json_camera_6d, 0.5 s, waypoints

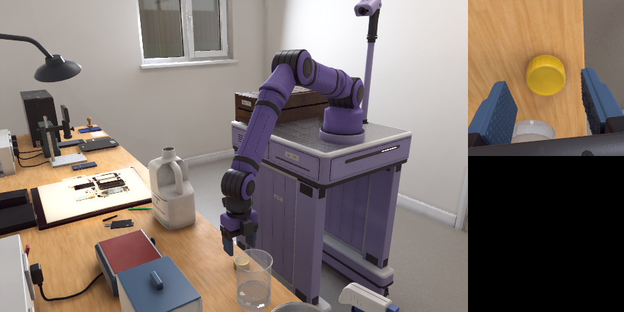R 16 255 1012, 3 95 32, 85 -19 50, 64. Camera 634, -2 -95 -32
{"arm": {"position": [0.016, 0.255, 1.012], "rotation": [-0.533, -0.262, 0.804, 0.846, -0.194, 0.497], "gripper": 0.064}}

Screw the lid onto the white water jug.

{"arm": {"position": [0.023, 0.308, 1.017], "rotation": [-0.533, -0.262, 0.804, 0.846, -0.193, 0.497], "gripper": 0.064}}
